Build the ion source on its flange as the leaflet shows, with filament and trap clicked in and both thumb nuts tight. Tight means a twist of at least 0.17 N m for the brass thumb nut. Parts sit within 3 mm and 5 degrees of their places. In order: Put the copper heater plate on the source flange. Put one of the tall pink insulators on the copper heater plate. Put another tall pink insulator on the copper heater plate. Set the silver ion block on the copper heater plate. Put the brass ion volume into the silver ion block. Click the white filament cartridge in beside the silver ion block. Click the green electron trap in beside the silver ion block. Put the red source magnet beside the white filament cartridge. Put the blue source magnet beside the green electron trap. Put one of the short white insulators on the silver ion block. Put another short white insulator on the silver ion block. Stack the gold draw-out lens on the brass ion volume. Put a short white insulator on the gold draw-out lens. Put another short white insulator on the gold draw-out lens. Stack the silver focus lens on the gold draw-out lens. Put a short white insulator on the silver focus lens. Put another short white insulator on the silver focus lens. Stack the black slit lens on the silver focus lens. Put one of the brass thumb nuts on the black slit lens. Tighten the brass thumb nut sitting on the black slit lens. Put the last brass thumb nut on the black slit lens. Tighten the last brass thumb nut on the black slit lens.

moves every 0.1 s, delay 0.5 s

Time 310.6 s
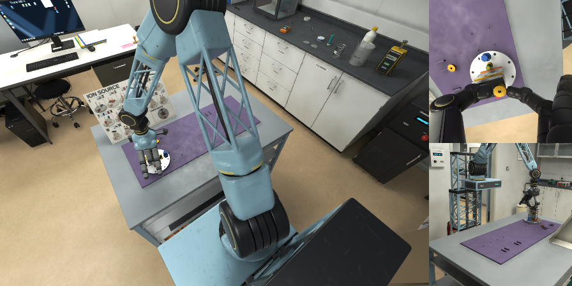C552 R425697385500600500522500403022t500475658i530621661m500520660r470624657e488533363

R500500501500558500500i500492506m500492496r500494504
R500499501500559500500t500506498i500492506m500491496r500496503
R500499501500559499500i500492506r500498501
R501500501500559499500i500492505m500491496
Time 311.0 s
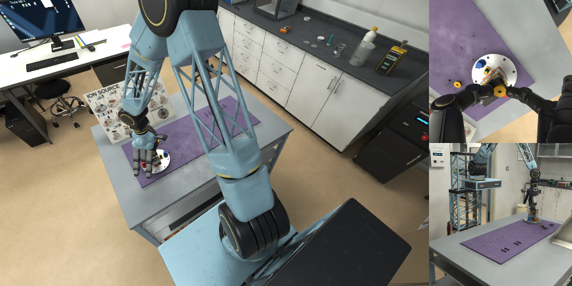C552 R425697386500600500464500407020t500475657i530622659m500519660r470618663e482531357

R501500501500558499500i500492505r500501499
R501499500500558500500t500505498i500492505m500492496
R501499500500558500500i500492504
R501499500501550500500t500503499i500497502m500495498r500503498
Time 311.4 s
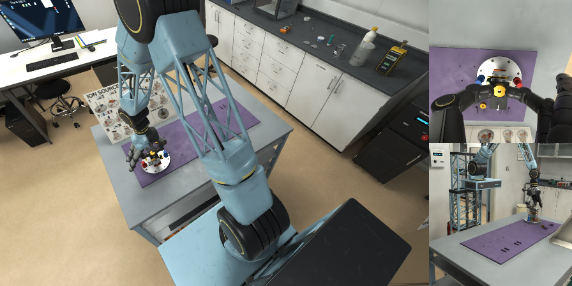C552 R425697386500600500407499464019t500476658i530613667m500519659r470607671e474530349

R501500500501529499500t500501500i500503498m500499500r500501499
R500500500500501500500t500499500i500506497m500501500r500501500
R500500500500471500500
R499500500500450500500t500499499m500500499e513499514
